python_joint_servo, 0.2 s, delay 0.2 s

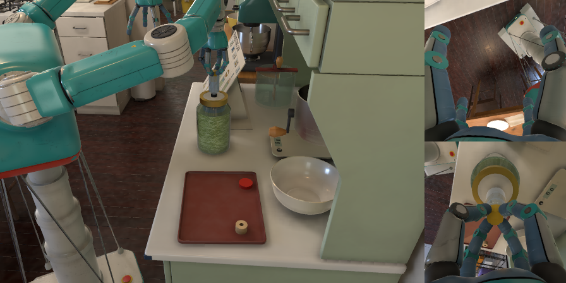R joints 100 33 -69 61 98 -102 102, 550 -115 1138, 0 -1 -100, 62 -79 1, 16, tips 0 -16 122, 15 0 122, 0 13 122, -13 0 122. L joints 119 45 -79 87 -58 98 -21, 420 91 1231, 0 0 -100, 0 -100 0, 126, tips 0 73 123, 73 0 123, 0 -73 123, -73 0 123. Torso joints 475. Base. Camera 116 -1025 1530, 36 76 -54, 91 -42 0
right.servo_j([1.745, 0.570, -1.199, 1.061, 1.706, -1.784, 1.781])
right.gripper.move(0.016)
right.move_thumb(0.000, -0.016, 0.122)
right.move_index(0.015, 0.000, 0.122)
right.move_middle(0.000, 0.013, 0.122)
right.move_ring(-0.013, 0.000, 0.122)
left.servo_j([2.077, 0.787, -1.386, 1.517, -1.007, 1.705, -0.367])
left.gripper.move(0.126)
left.move_thumb(0.000, 0.073, 0.123)
left.move_index(0.073, 0.000, 0.123)
left.move_middle(0.000, -0.073, 0.123)
left.move_ring(-0.073, 0.000, 0.123)
torso.move(0.475)
base.move(0.000, 0.000, 0.000)

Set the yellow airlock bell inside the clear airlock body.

right.gripper.move(0.020)
right.move_thumb(0.000, -0.018, 0.123)
right.move_index(0.018, 0.000, 0.122)
right.move_middle(0.000, 0.015, 0.122)
right.move_ring(-0.016, 0.000, 0.122)
